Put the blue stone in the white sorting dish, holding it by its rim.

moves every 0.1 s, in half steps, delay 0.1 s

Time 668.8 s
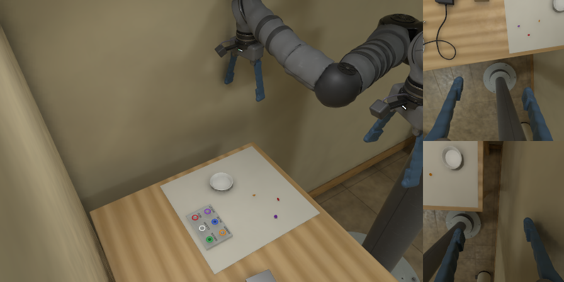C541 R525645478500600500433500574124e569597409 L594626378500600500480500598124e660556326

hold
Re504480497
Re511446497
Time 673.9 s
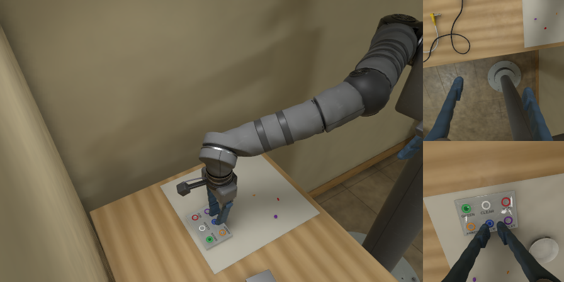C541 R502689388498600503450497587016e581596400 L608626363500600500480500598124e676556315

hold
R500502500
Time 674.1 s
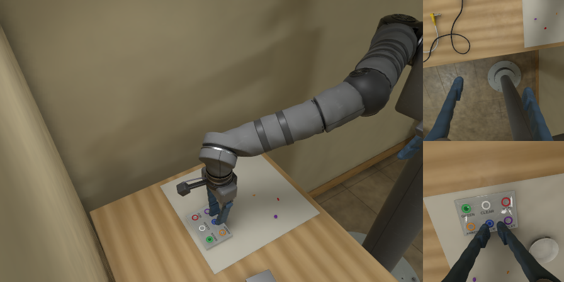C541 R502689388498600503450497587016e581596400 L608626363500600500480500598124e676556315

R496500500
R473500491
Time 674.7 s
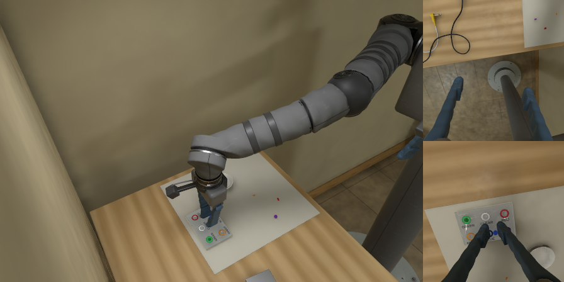C541 R494688386499600503450496587016e572601406 L608626363500600500480500598124e676556315

R479480494492500498504
R477482488
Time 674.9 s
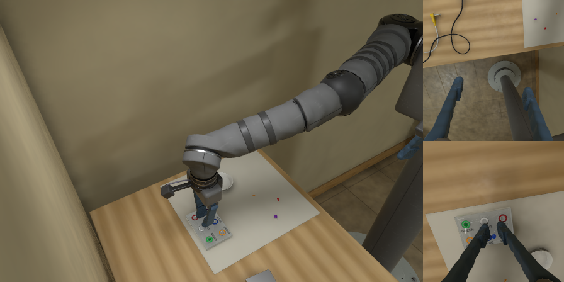C541 R492687386499600503450497587016e571601407 L608626363500600500480500598124e676556315

R472486479
R470492476498500499500
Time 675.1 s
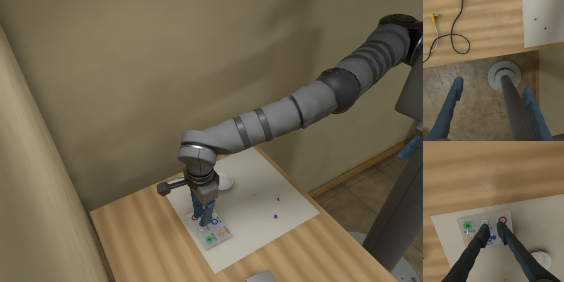C541 R490685384500600500450499587020e567602411 L608626363500600500480500598124e676556315

R468494475
R478496482
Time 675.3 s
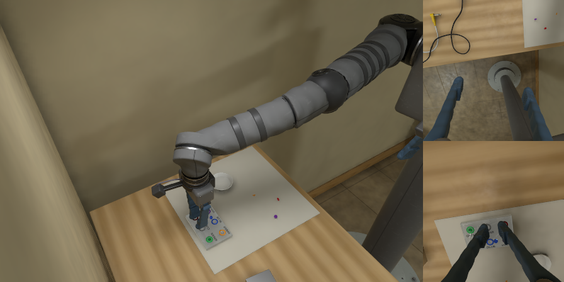C541 R487685382500600500450500587020e562605417 L608626363500600500480500598124e676556315

R487500491
hold
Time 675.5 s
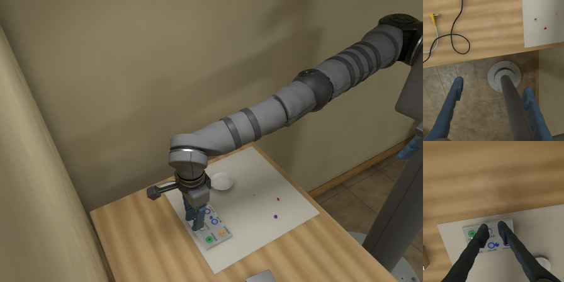C541 R486685381500600500450500587020e559607420 L607626363500600500480500598124e676556315

hold
hold
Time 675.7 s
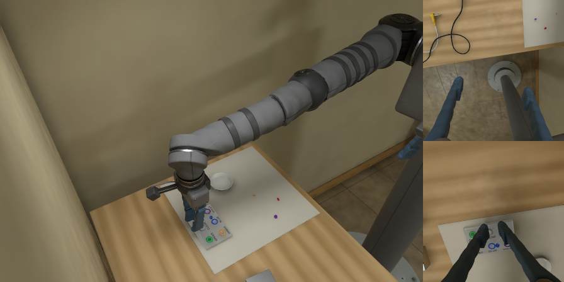C541 R486685381500600500450500587020e557609423 L608626363500600500480500598124e676556315

hold
R500500500
hold
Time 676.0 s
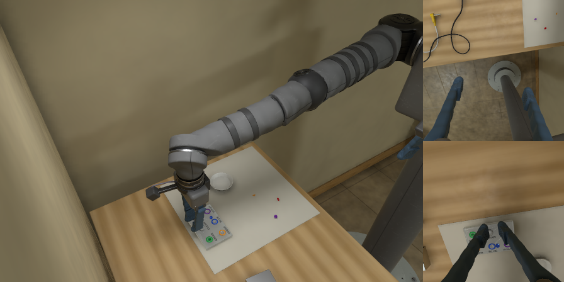C541 R486685381500600500450500587020e557609423 L608626363500600500480500598124e676556315

R504500502
R514500507500496500500
R527502514500494500500
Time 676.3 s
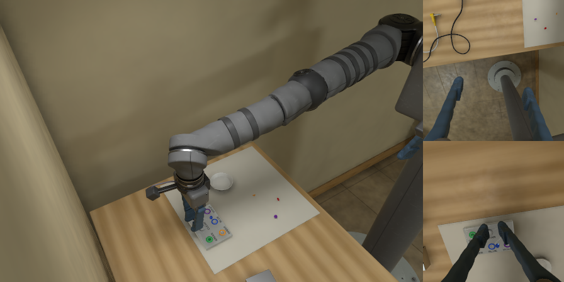C541 R486685381500600500450500587020e559607420 L608626363500600500480500598124e676556315

R535502520500492500500
R543504526503490499500e561450437
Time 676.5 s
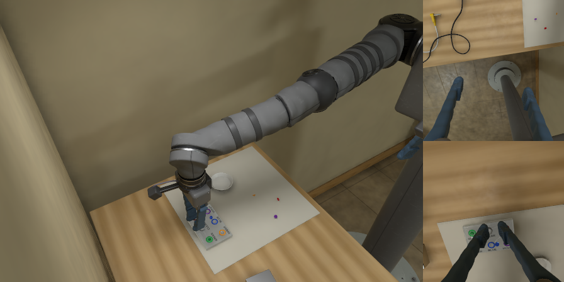C541 R488685382500600499448501586020e565603413 L608626363500600500480500598124e675556315

R551506533503486499500
R548504529503488499500
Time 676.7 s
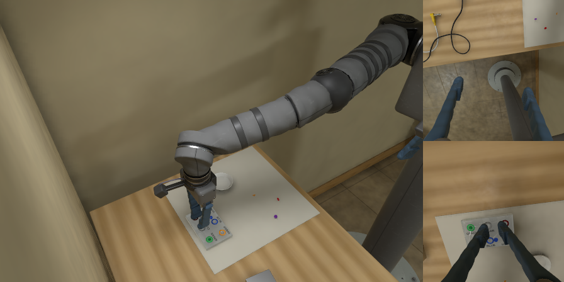C541 R491685384500600499447501585020e568601410 L608626363500600500480500598124e675556315

R532502521
hold
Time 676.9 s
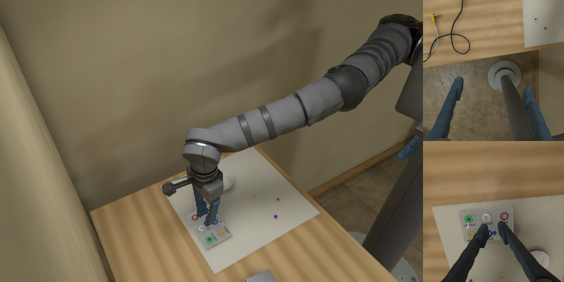C541 R495686386500600499443501582020e573596406 L608626363500600500480500598124e675556315

hold
hold
